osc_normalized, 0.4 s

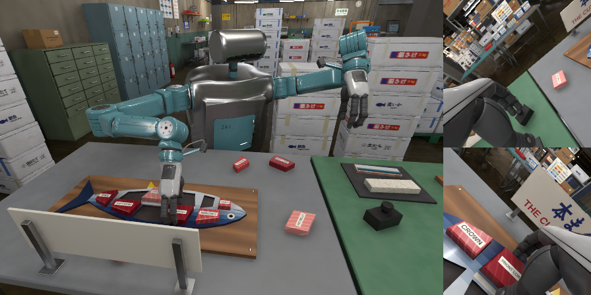R 578 -323 43, 0 0 -100, 92 -39 0, 58, tips 15 6 125, 21 80 126, 4 79 126. L 576 202 242, 1 0 -100, -94 34 0, 45, tips 15 -16 124, 21 -77 126, 4 -77 126. Base. Camera 1062 -334 492, -84 25 -48, 30 95 -2

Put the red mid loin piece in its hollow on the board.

[-0.112, 0.308, 0.235, 0.000, -0.003, 0.423, -0.67, -0.001, -0.035, 0.000, 0.000, 0.089, -0.006, 0.000, 0.090, -0.006, 0.000, 0.000, 0.000, 0.000, 0.000, 0.000, 0.05, 0.000, 0.000, 0.000, 0.000, 0.000, 0.000, 0.000, 0.000, 0.000, 0.000, 0.000, 0.000]
